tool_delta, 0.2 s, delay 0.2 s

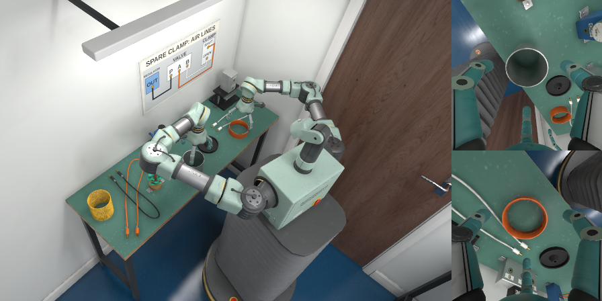R 265 1290 1242, 0 100 0, -45 0 -89, 130, tips 0 -73 147, 63 37 146, -63 37 146. L 27 1203 941, 0 100 0, -79 0 61, 122, tips 0 69 146, 60 -34 147, -60 -34 147. Base. Camera 2188, 11 78 62, 99 -14 0

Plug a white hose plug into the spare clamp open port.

R498498524500500499501t500500500i500500500m500500500 L499501527500500500501t500500500i500499500m500499500
